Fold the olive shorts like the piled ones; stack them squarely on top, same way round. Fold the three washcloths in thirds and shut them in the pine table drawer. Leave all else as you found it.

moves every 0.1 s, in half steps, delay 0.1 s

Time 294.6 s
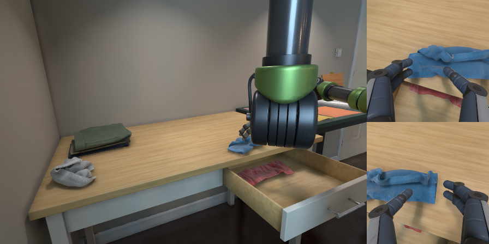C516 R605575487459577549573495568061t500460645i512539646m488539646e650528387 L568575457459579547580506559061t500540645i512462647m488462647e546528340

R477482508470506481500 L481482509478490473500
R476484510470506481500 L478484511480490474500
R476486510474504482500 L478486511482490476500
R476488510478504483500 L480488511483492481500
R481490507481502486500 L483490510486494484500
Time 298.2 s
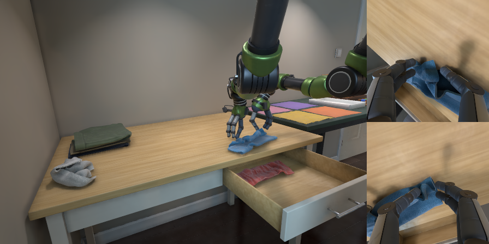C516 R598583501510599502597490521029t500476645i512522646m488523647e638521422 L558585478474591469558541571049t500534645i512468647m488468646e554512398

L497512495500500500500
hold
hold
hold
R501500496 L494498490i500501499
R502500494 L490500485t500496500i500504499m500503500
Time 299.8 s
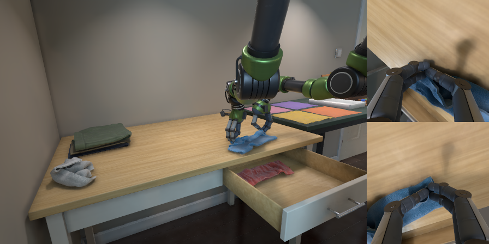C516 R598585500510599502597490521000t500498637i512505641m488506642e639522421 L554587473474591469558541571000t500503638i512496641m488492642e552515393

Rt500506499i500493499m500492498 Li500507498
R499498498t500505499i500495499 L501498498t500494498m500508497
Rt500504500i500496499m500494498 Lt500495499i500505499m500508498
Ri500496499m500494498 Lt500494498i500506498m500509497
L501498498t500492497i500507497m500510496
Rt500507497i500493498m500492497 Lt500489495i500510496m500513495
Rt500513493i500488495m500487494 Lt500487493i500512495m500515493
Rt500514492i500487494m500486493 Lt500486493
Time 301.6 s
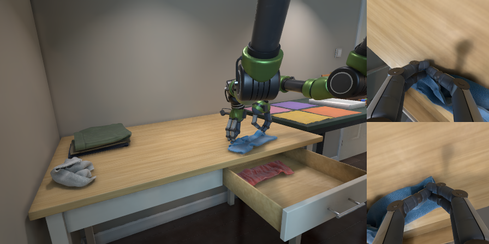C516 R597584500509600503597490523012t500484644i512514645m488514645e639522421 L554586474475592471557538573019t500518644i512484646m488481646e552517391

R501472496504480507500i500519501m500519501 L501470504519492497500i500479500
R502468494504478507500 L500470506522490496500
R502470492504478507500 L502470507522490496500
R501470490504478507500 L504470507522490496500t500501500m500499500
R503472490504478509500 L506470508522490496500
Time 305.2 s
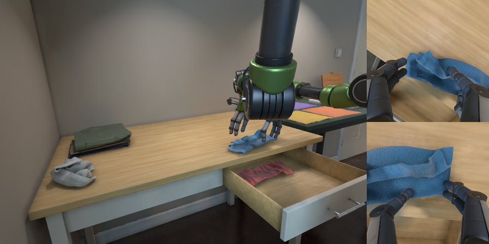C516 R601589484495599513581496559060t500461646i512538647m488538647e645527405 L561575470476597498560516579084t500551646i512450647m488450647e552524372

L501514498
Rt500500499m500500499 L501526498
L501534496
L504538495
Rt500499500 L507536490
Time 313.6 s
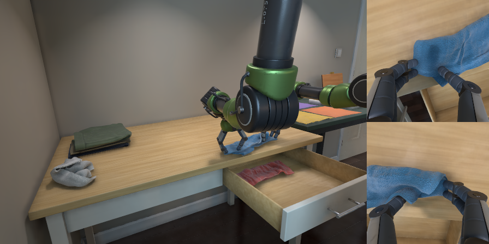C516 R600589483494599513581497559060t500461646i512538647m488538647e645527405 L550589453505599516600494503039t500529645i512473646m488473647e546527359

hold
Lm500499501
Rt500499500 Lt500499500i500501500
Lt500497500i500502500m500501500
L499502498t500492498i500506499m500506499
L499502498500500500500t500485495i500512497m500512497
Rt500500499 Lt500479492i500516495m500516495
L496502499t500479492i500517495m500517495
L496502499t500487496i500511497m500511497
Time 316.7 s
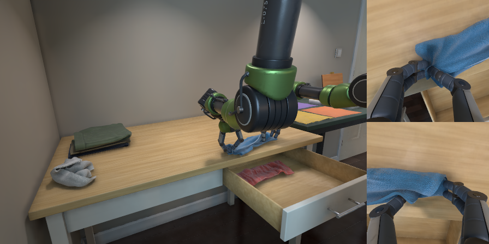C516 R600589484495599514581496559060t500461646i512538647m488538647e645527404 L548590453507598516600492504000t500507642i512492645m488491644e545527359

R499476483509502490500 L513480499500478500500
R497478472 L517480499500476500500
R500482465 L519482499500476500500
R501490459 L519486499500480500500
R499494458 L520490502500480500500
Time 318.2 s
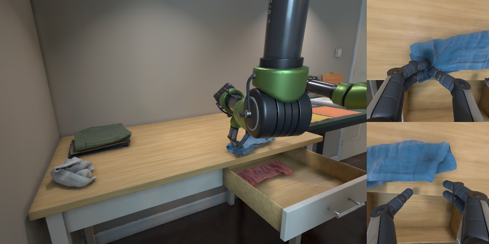C516 R598579469500598518581489558060t500461646i512538647m488538647e649528391 L558585454502598518592492539000t500507642i512493644m488491645e548528351

hold
R501498498 L501498498500500500500
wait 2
R501498498504494499500t500504500i500496500m500496500
R501498496507488496500t500512500i500488500m500488500 L501500498
R502498494514478494500t500502500i500499500m500499500
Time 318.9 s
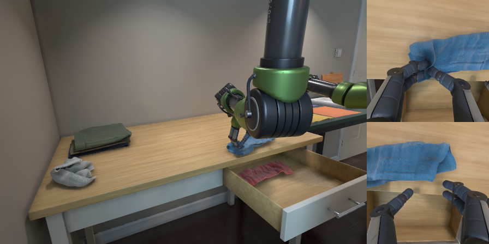C516 R598578468500598519580488559053t500464646i512535647m488535647e649528390 L559585454501598518591491540000t500507642i512493644m488491645e548528351

R502498492517470492500t500508498i500493499m500493499
R502498492519464493500t500504500i500496500m500496500
R503498490521462491500t500509498i500493499m500493499
R502498492521460491500t500517495i500487497m500487497
R502500492521460491500t500503500i500498500m500498500
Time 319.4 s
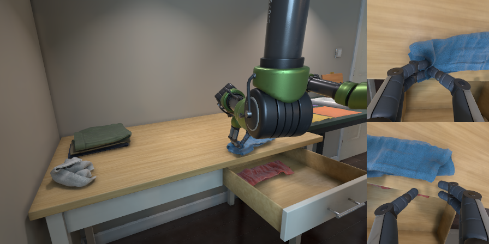C516 R598578467499595532564476573032t500476644i512525646m488525646e651528387 L559585454501598518591491540000t500507642i512493644m488491645e548528351

R504500493521460491500t500509498i500492498m500492498
R504502493521462491500t500492503i500504502m500504502
R504502493521462491500i500503501
R504502493521462491500
R504504493521460491500
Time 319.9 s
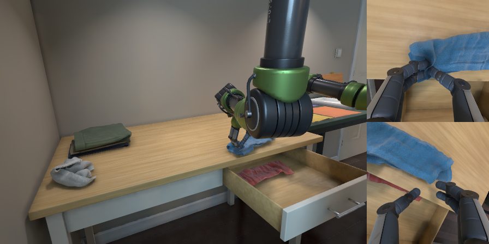C516 R598578467495590544542462583034t500474645i512525646m488525647e654528383 L559585454501598518591491540000t500507642i512493644m488491645e548528351

R504504493521460491500m500501500
R504506495521460491500
R504506495521462491500
R503506497521462491500
R503506497522462489500
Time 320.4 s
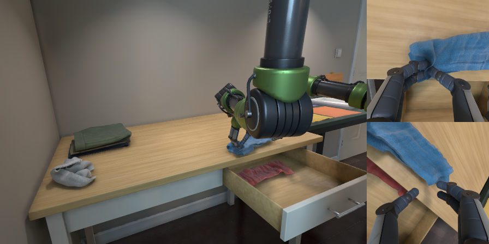C516 R599579466487583554517449584036t500473645i512526646m488526647e657527379 L559585454501598518591491540000t500507642i512493644m488491645e548528351

R503506497522460489500
R502508499521460491500
R502508499521460491500
R502510501521462491500
R502510501521462491500
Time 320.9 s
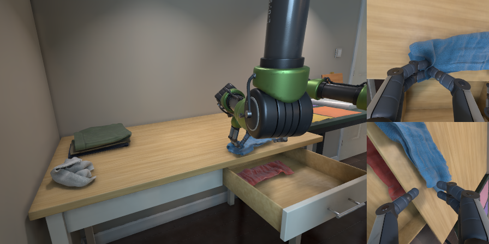C516 R599581467477576560492437577036t500473645i512526646m488526647e660527375 L559585454501598518591491540000t500507642i512493644m488491645e548528351

R502510501521462491500
R502510501521460491500
R499512504521462491500
R496516507517468492500
R492522514512476493500
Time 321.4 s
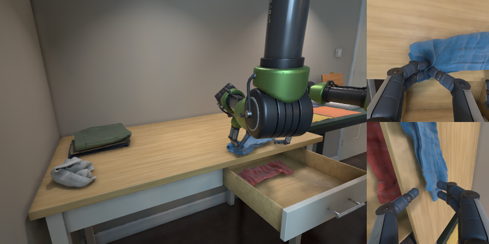C516 R598584468464569563468428562036t500473645i512526646m488526647e662526373 L559585454501598518591491540000t500507642i512493644m488491645e548528351

R487520523507486496500
R481516532
R479508531
R482502528
R487500517
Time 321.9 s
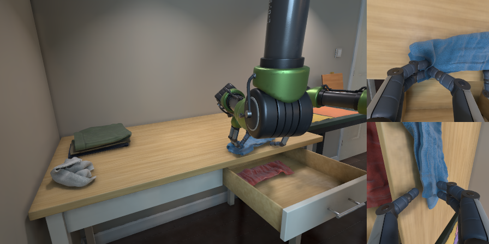C516 R595586473462568563465427558036t500473645i512526646m488526647e658527377 L559585454501598518591491540000t500507642i512493644m488491645e548528351

R493498509
hold
hold
hold
R495500496
R489500495
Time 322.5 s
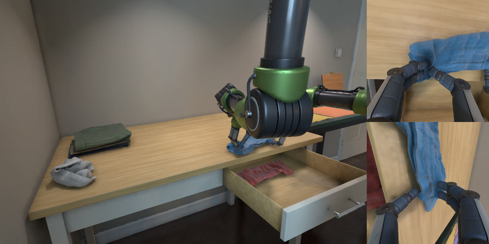C516 R594586474462568563465427558036t500473645i512526646m488526647e657527378 L559585454501598518591491540000t500507642i512493644m488491645e548528351

R484496498
R485492502
R490488507
R493484510
R497482512
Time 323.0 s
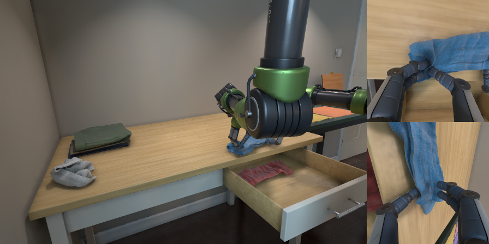C516 R592585475462568563465427558036t500473645i512526646m488526647e657527380 L559585454501598518591491540000t500507642i512493644m488491645e548528351

R498482514
R498486516
R497488518
R495492519
R495494519
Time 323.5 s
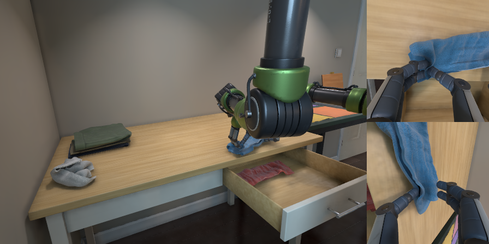C516 R591582478462568563465427558036t500473645i512526646m488526647e655528383 L559585454501598518591491540000t500507642i512493644m488491645e548528351

hold
hold
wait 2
Rt500501500m500499500
R498500499t500502500i500499500m500498500
Rt500507498i500495499m500494499
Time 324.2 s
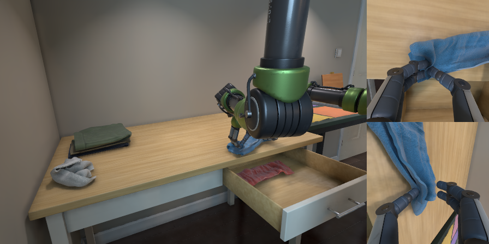C516 R591582480462568563465427558035t500474645i512525646m488525647e654528384 L559585454501598518591491540000t500507642i512493644m488491645e548528351

Rt500503499i500498499m500497499
R501500498t500507498i500494499m500494498
Rt500499500i500500501m500499500
R502502499t500505499i500496499m500496499
R502504499t500500502i500499501m500499501
R502506499t500503500i500497500m500498500
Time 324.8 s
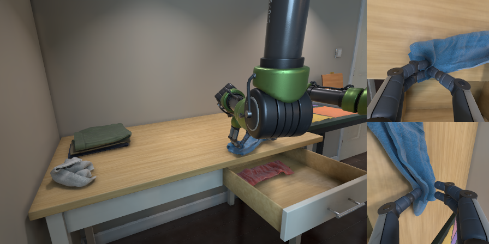C516 R591583480462568563465427558022t500480644i512520646m488519645e654528384 L559585454501598518591491540000t500507642i512493644m488491645e548528351

R501506498t500509497i500492498m500492498
R501506498t500503501i500496501m500497501
R501506498t500502502i500497501m500498501
R501506498t500500503i500498502m500499502
Rt500503501i500496501m500496501
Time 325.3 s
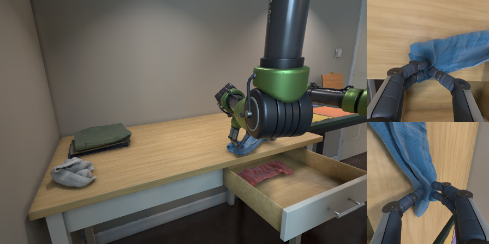C516 R591584480462568563465427558014t500484646i512515647m488516646e654528384 L559585454501598518591491540000t500507642i512493644m488491645e548528351

R501504496t500502500i500498500m500498500
R501504496t500512495i500491496m500491497
Rt500520490i500484493m500485493
Rt500525485i500480490m500480490
Rt500519488m500484492
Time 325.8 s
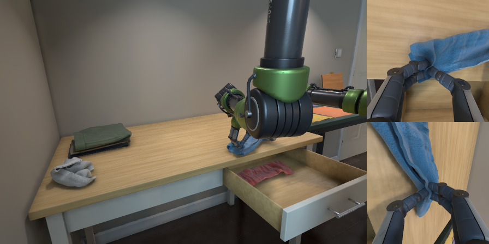C516 R591585480462568563465427558000t500495641i512506644m488507644e654528384 L559585454501598518591491540000t500507642i512493644m488491645e548528351

R502500499t500518490i500485493
hold
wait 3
R501496504500498500500 L500496500498498499500
R503492511499498498500 L499492504496494499500
R505484520497496497500 L497488510495490496500
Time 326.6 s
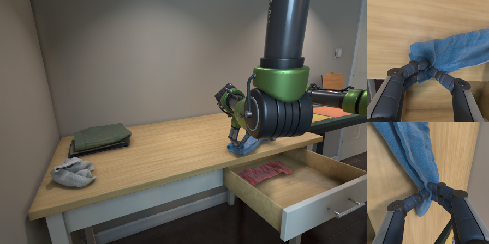C516 R591585481462568562464427558000t500496642i512506644m488508644e653528384 L559585454501598517591492541000t500507642i512493644m488491645e548528352

R509480527495494496500 L498484514493486496500
R509478534493492496500 L498484516491484493500
R509478536493492494500 L496482515490484493500
R506478537491490493500 L495482517490482493500
R504476538491492493500 L492480521490482493500
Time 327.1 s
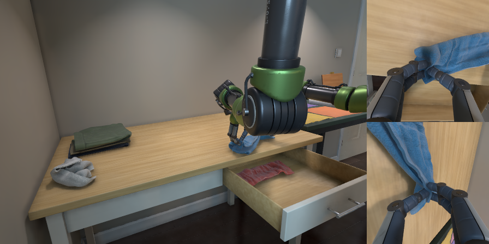C516 R593581487461572557459431560000t500496642i512506644m488507644e650528390 L558582458504599512586491550000t500507642i512493644m488491645e548528356

R502476538491490493500 L492482523490482493500
R499478539491492493500 L489482524490482493500
R496480538491490493500 L487484525490480493500
R491482539491490493500 L484484527488480492500
R487482538491490493500 L484484529488480492500
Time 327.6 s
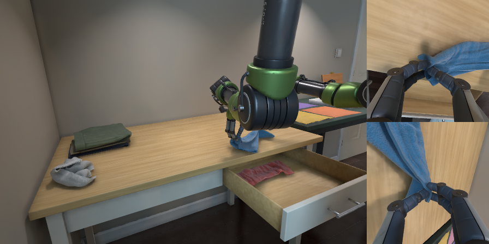C516 R592578494461577550452436561000t500496642i512506644m488507644e645527400 L556579462508600505579491561000t500507642i512493644m488491645e547527363

R485482537491490493500 L482484528488480492500
R487486532493492494500 L485486525491482495500
R489488526495494495500 L486490519493486496500
R494492515497496497500 L493494510
hold
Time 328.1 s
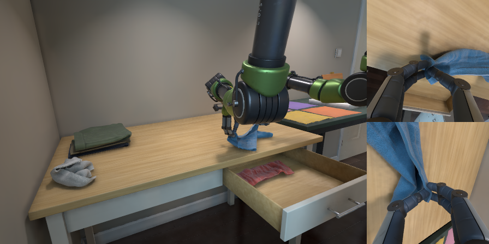C516 R590575501462581545447441561000t500496642i512506644m488507644e640526409 L553577467511599499571492570000t500507642i512493644m488491645e545525369

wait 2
L501498498
hold
R498498499 L500498500
R495498505 L495498505498500499500
R489498511502500501500 L489498511
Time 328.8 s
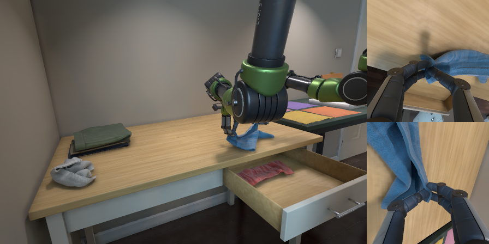C516 R590575501461581544447441561000t500496642i512506644m488507644e640525410 L553577467511599499571492570000t500507642i512493644m488491645e545525370

R479498523503502503500 L477496523496502499500
R472498532 L470496531497502497500
R466498538503502503500 L464496540497504497500
R465498542505502504500 L461496541496504499500
R465498542505502504500 L461496541494504498500
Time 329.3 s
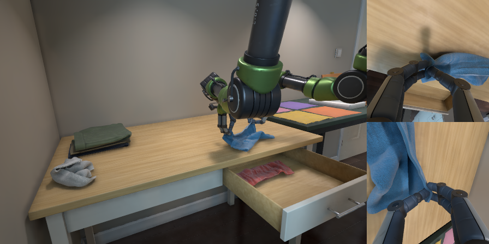C516 R585575506461580546448439560000t500496642i512506644m488507644e637523415 L548576473513599497572493569000t500507642i512493644m488491645e543522378

R465498542505502504500 L463496542
R467498543505502504500 L463498542494504498500
R467500545 L465500544
R467502545505502505500 L465500544496504499500
R467502545 L467500545496504499500
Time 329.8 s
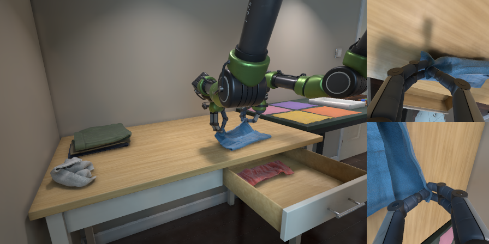C516 R578575515460577549450437559000t500496642i512506644m488507644e632520423 L541576481513599493573495568000t500507642i512493644m488491645e539517390

R467502543505502505500 L467502545494504498500
R469502543 L469502543
R473502536503502503500 L473502538497502497500
R479502530 L479500531
R487500517504500501500 L486500519498502499500
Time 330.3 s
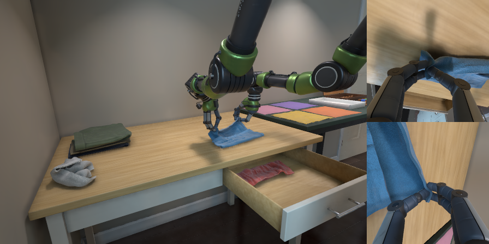C516 R572576524458575551453434558000t500496642i512506644m488507644e628516430 L535577490515598489575496566000t500507642i512493644m488491645e534508402

R494500507502500501500 L493498509
hold
hold
hold
hold
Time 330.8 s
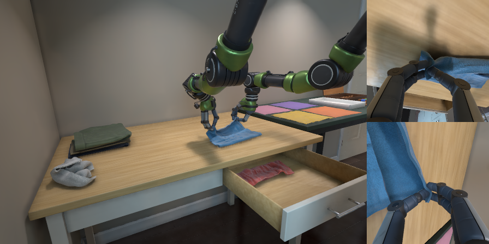C516 R571576526458574552453433558000t500496642i512506644m488507644e627515431 L534577492515598488575497566000t500507642i512493644m488491645e533507404

R505496495502500501500 L504498495502500501500
R511496489 L506498493504500501500
R520496481503502503500 L510498488506502502500
R526496472503504503500 L512496487507502504500
R530498469505504504500 L515498483507504504500
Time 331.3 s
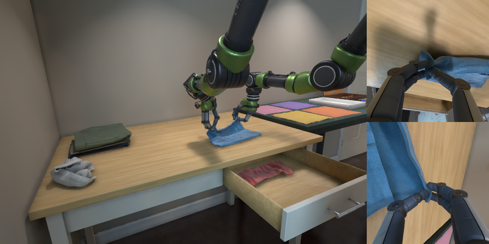C516 R573576524458573553454432557000t500496642i512506644m488507644e629517428 L535577491514599491576496565000t500507642i512493644m488491645e535509401

R530496467505504504500 L517498484509504505500
R530498467507504504500 L517500484509504505500
R530500467507504504500 L517500484509504505500
R532502467507504506500 L517502482509504505500
R532504467507504506500 L519502483509504505500
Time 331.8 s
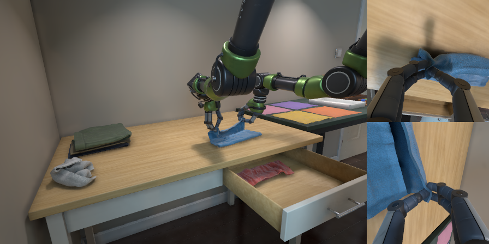C516 R579576518457570557457429556000t500496642i512506644m488507644e635522419 L538577488510599496578494563000t500507642i512493644m488491645e537513395

R532508467505504505500i500485493 L520506481509504505500
R530510467507504504500 L520508479510504507500
R528514466507504504500 L521512477510504507500
R526516466507504504500 L521514477510504507500
R526518468507506504500 L521516477511504505500
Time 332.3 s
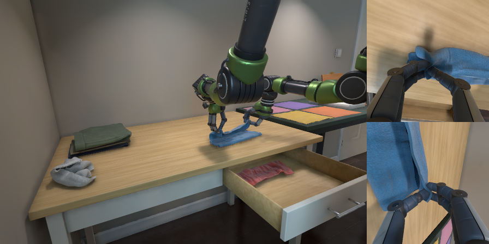C516 R585578512457566561461425554000t500496642i512506644m488507644e640525409 L541579485506600502580494560000t500507642i512493644m488492645e540518388

R526520468507506506500 L521518477513504506500
R526524468509506507500 L521520477513506506500
R523524469509506507500t500518490 L519520476514506508500
R521524469509506507500 L520522474514506508500
R521524469509506507500m500484493 L517522476514506508500
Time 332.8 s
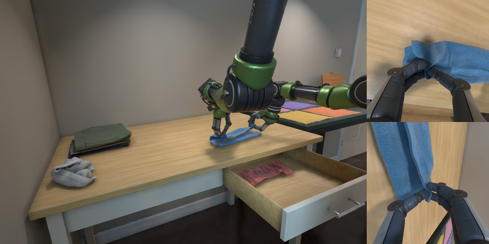C516 R589583506457561566466421551000t500496642i512506644m488508644e645527401 L545583481502599511582492557000t500507642i512493644m488492645e543522380

R518520472509506505500 L515520477512506508500
R515516477507504504500 L511516482511504505500
Rt500518489 L507510490507502504500
R504506493i500484492
Rm500484492
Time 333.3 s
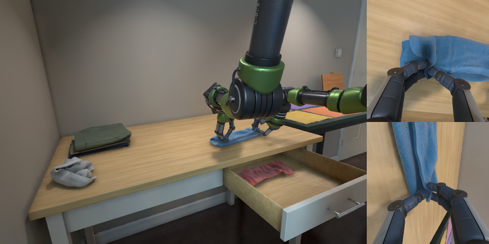C516 R592586502457557570469418549000t500496642i512506644m488507645e647528395 L547586478498598517584492554000t500507642i512493644m488492645e545524374

hold
hold
hold
R502500492 L502500492
R505502491 L506502487
R505500491t500512494i500490496m500489495 L504502487t500488495i500510496m500510496
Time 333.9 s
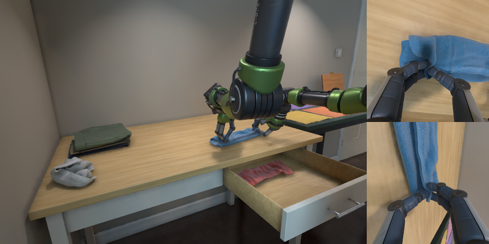C516 R592586502457557570469418549000t500496642i512506644m488507645e648528394 L547587478498598517584492554000t500507642i512493644m488492645e545524373

Rt500499500i500501500m500499499 L501500488t500501501i500499500m500499500
R501494496t500487503i500510502m500509502 L496498491500502500500t500512504i500489502m500490502
R501492498t500488504i500509502m500508502 L492496492i500490502m500492502
R502490494t500482504i500515502m500514502 L490496493t500517503i500486501m500487501
R505490491t500493502i500506501m500506501 L490496493498502501500t500507501i500494501m500495501
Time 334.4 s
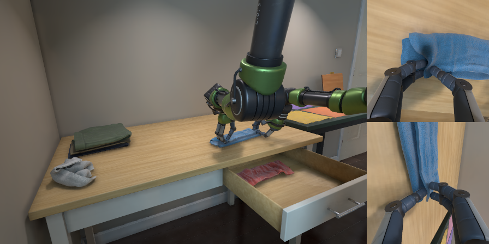C516 R592586501457557570470418549011t500486645i512513646m488514646e648528394 L547587476499598517584492553016t500517645i512484646m488484647e545524372

R508490488t500492500i500508500m500508500 L490496493t500508500i500492500m500492500
R508490486t500497500i500502500m500502500 L490496493t500502500i500497500m500496500
R509490484t500493500i500507500m500506500 L490496493t500506500i500493500m500493500
R509490484t500497500i500503500m500503500 L490496491t500503500i500496500m500496500
R509486484t500493500i500507500m500507500 L492496492t500506500i500493500m500494500
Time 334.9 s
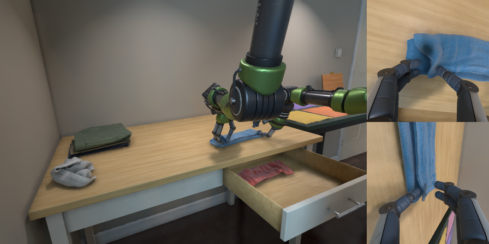C516 R594584499457557570470418549030t500475646i512523647m488523647e649528391 L545586475498599516585493553035t500527646i512475647m488474647e544524371

R508484486t500497500i500503500m500503500 L492496492499502502500t500503500i500497500m500497500
R508480488t500493500i500507500m500507500 L491496493t500506500i500493500m500493500
R505480491t500497500i500503500m500503500 L490496493498502501500t500503500i500497500m500497500
R504478493t500493500i500507500m500508500 L490496493t500507500i500493500m500493500
R502478494t500497500i500503500m500503500 L490496493t500503500i500497500m500497500
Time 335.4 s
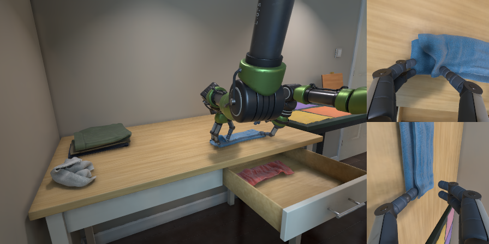C516 R595581497457557570470418549044t500469646i512530647m488530647e650528389 L543586474498599515585494552048t500533646i512468647m488468647e544525371

R501478496t500493500i500508500m500508500 L490496493t500507500i500493500m500493500
R501480496500502500500t500497500i500503500m500503500 L492498492t500503500i500497500m500497500
R501484496498506501500t500495500i500506500m500506500 L493496494t500503500i500497500m500496500
R501488498491512504500 L497492495
R498488499484522506500 L499488498
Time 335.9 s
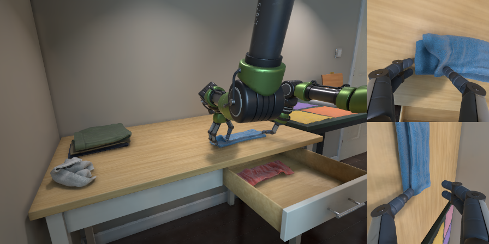C516 R595577496458558570470418550058t500462646i512537647m488537647e650528388 L541585473498599515585494552060t500539646i512462647m488462647e544525370

R496488501479530509500 L500486500i500499500
R495488503475536509500 L500484500
R493490502472538511500 L499482502
R490490506472540511500 L499482502499502502500
R490492506472540511500 L499484502
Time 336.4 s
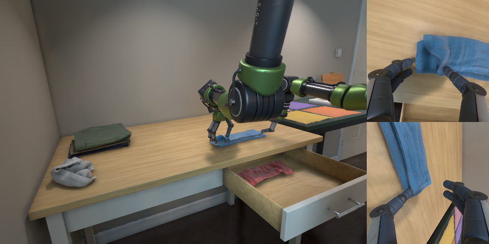C516 R595576497469566568487426566061t500461646i512539647m488539647e648528394 L541583473498599515585494552061t500539646i512461647m488461647e544525371

R490492507472538511500 L499484504
R489494509472538511500 L499484504500500500500
R487494511472538511500 L500484506
R487494511472540511500 L500486506
R487494511472540511500 L500488506
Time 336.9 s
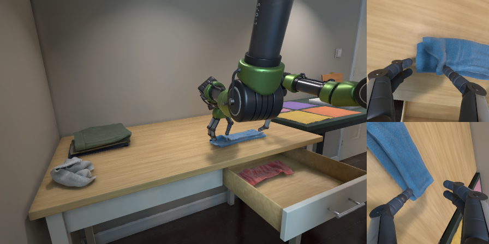C516 R593575499481576561511439579061t500461646i512539647m488539647e644527402 L541580474497599515585495552061t500539646i512461647m488461647e544524372

R486494513472538511500 L498488506
R486496513472538511500 L498488506
R486496513472538511500 L498490506
R486498513472540511500 L498490506
R486498515472540511500 L498492506
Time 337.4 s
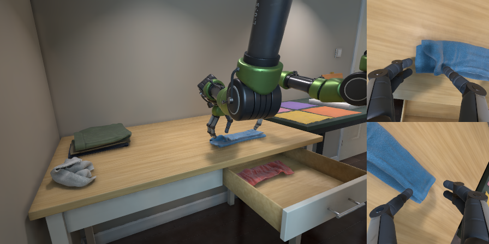C516 R590575501490586550537457582061t500461646i512539647m488539647e640525411 L541578476497599515585495552061t500539646i512461647m488461647e543524373

R487498515471540513500 L498492506
R487498515471538513500 L498492506
R488500513472538511500 L498492506
R488500513472538511500 L498492508
R490500514472538511500 L498494506
